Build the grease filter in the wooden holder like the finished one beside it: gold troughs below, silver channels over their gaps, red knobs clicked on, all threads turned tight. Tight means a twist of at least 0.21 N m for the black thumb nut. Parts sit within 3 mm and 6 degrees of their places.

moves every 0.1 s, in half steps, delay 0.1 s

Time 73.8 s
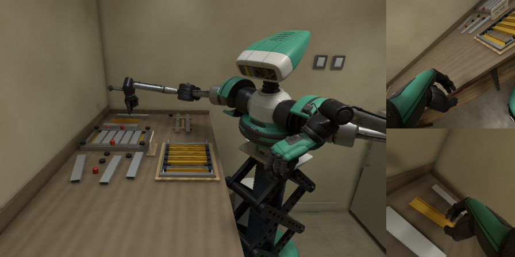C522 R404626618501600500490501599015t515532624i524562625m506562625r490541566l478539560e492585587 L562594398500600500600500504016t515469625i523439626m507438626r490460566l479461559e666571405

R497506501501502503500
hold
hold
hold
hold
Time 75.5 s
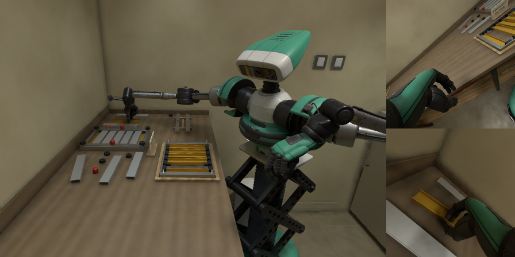C522 R403639618500600500491500600015t515532624i524562625m506562625r490541566l478539560e491589585 L562594398500600500600500504016t515469625i523439626m507438626r490460566l479461559e666571405

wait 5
R499500502i500499500
hold
hold
hold
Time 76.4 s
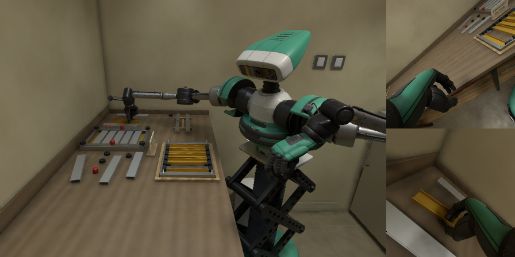C522 R403639618500600500491500600015t515532624i524561625m506562625r490541566l478539560e491589585 L562594398500600500600500504016t515469625i523439626m507438626r490460566l479461559e666571405

Rt500505500i500495500m500496500
R499498502
Rt500505500i500495500m500496500
Rt500505500i500494500m500496500
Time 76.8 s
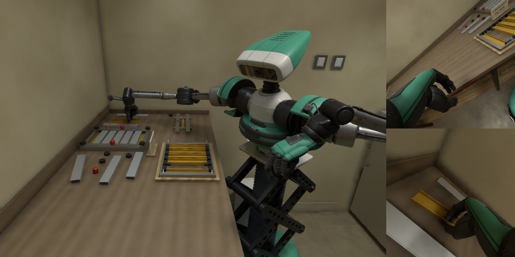C522 R403639618500600500491500600006t515537624i524557626m506558625r490541566l478539560e491589585 L562594398500600500600500504016t515469625i523439626m507438626r490460566l479461559e666571405

Rt500504500i500495500m500496500
Rt500504500i500494500m500496501
Rt500500499i499498500m500496501
Rt500502499i499498499m500498500
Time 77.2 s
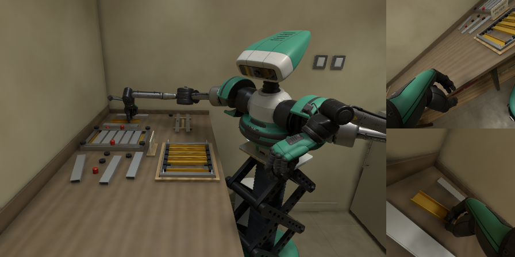C522 R403639618500600500491500600000t515539625i525553627m506554626r490541566l478539560e491589585 L562594398500600500600500504016t515469625i523439626m507438626r490460566l479461559e666571405

R500496500t501507498i498495498m500498498r500500499l501500499
R500488500t502515496i499496498m500497497r500500497l501501498
R500470500t502519494i499495498m500496497l501501497
R503454499500498500500i499496498m499494497r500500497
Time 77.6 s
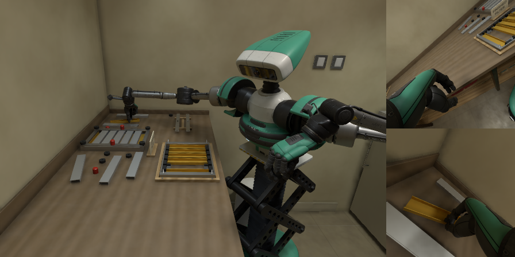C522 R403636618500600500491500600000t514540625i523550625m507554625r490541564l479539558e491588585 L562594398500600500600500504016t515469625i523439626m507438626r490460566l479461559e666571405

R508440488500492500500t503516494r500500497l501500498e516476529
R517432474500482500500i499496498l500500498
R533432454500468500500r500500497l500500498
R546434433500454500500
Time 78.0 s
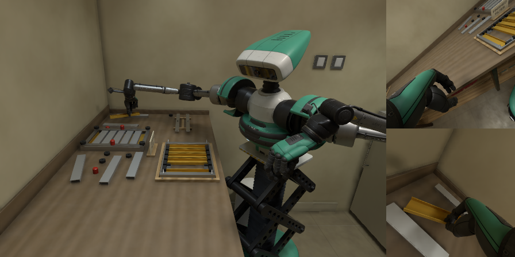C522 R406623613499600500478499598000t514540624i523550625m506554625r490541561l479540555e497583594 L562594398500600500600500504016t515469625i523439626m507438626r490460566l479461559e666571405

R558438416500444500500r500501497l500501498
R564442408499438497500
R566454402499434497500
R567464398499432497500r500501497l500501498
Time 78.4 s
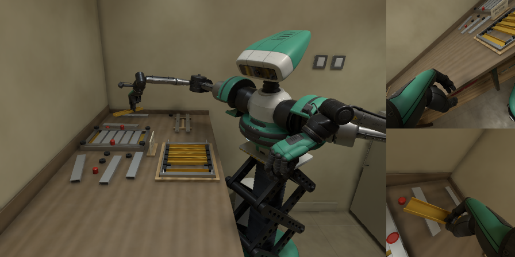C522 R418612596499600501440499580000t514540624i523550625m506554625r490541559l478541553e512572608 L562594398500600500600500504016t515469625i523439626m507438626r490460566l479461559e666571405

R569480397499432497500e567456534
R572490396498430499500e559466525
R572496396498428499500
R571498393498428499500
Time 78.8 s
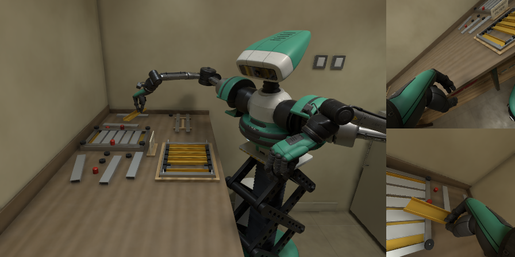C522 R434609572499600501407499537000t514540624i523550625m506554625r490542556l478541551e525564613 L562594398500600500600500504016t515469625i523439626m507438626r490460566l479461559e666571405

R571500393499428497500
R571500393499428497500
R570498395498428499500
R570498395496428499500
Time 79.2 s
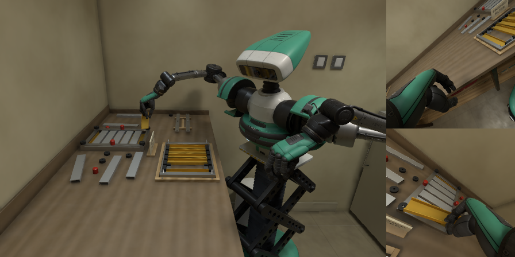C522 R446609553500600501400500494000t514540624i523550625m506554625r490542556l478541551e531561615 L562594398500600500600500504016t515469625i523439626m507438626r490460566l479461559e666571405

R571498393498428499500
R571498393498428499500
R571500393498426499500e472522495
R568500394498426499500e458532492
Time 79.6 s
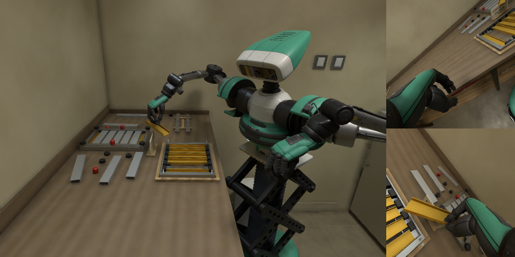C522 R461609531500600501416501446000t513540624i523550625m506554625r490542556l478541551e529563615 L562594398500600500600500504016t515469625i523439626m507438626r490460566l479461559e666571405

R568506394498428499500
R567512396498430499500
R567526398498432499500
R566536402498434499500
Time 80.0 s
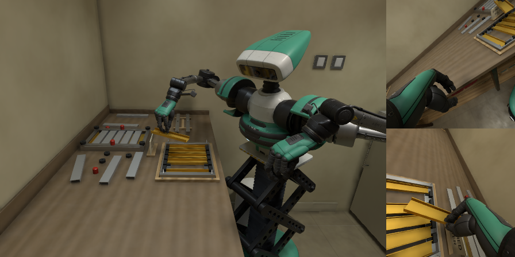C522 R474612510500600501452501412000t513540624i523550625m506554625r490542556l478541551e516571610 L562594398500600500600500504016t515469625i523439626m507438626r490460566l479461559e666571405

R562546405498436499500
R558548412498440499500
R548546428498452499500t505516494i499497498r500501499
R535542448498464499500
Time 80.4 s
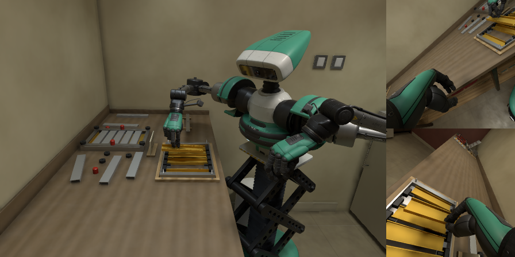C522 R486622492500600501492501400000t514540624i523550625m506554625r490542556l478541551e501582598 L562594398500600500600500504016t515469625i523438626m507438626r490460566l479461559e666571405

R521530471498480499500
R511518487498492499500
R503508497
R500504500
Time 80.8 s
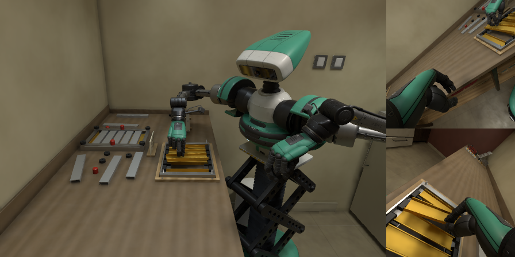C522 R489627488500600500502500400000t514540624i523550625m506554625r490543556l478541551e498585595 L562594398500600500600500504016t515469625i523438626m507438626r490460566l479461559e666571405

R500502500500500500500
R500500500
hold
hold
R501502498501508498500
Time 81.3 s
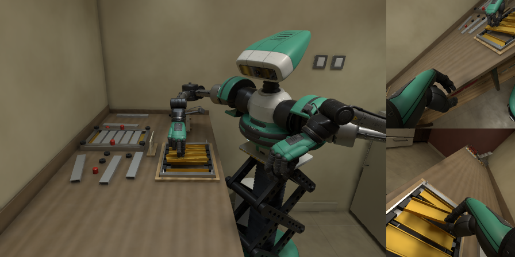C522 R489627488500600500502500400000t514540624i523550625m506554625r490543556l478541551e498585595 L562594398500600500600500504016t515469625i523439626m507438626r490460566l479461559e666571405

R501508496502516494500
R501514496503522492500
R501520496503524491500
R501524496502520494500
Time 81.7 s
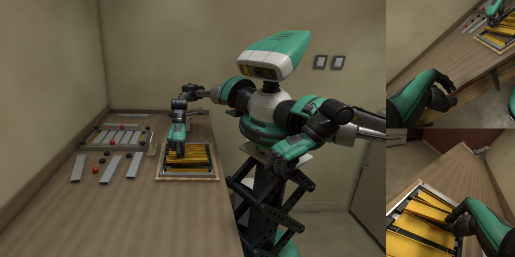C522 R489629487504600501490502401000t514540624i523550625m506554625r490543556l478541551e498586594 L562594398500600500600500504016t515469625i523439626m507438626r490460566l479461559e666571405

R501524496501512496500
R501524498
R500522500
R500516500
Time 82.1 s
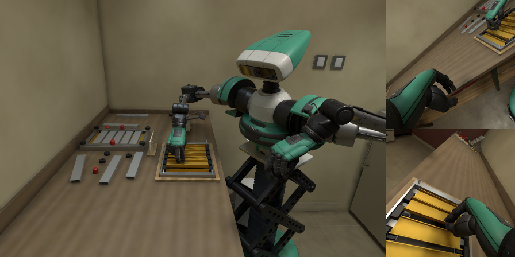C522 R490635487507600502482503402000t514540624i523550625m506554625r490543556l478541551e498588594 L562594398500600500600500504016t515469625i523439626m507438626r490460566l479461559e666571405

R500508500
R500504500
hold
hold
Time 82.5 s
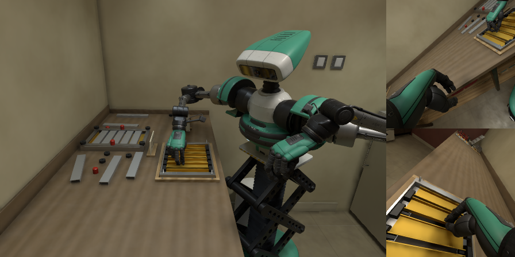C522 R490637487507600502483503402000t514540624i523550626m506554625r490543556l478541551e498588594 L562594398500600500600500504016t515469625i523439626m507438626r490460566l479461559e666571405

hold
Rt502508497i500499499m500496498
Rt499500500i500501500m500499500
Rt500499500m500501500
Rt500498500i500502501m500502500
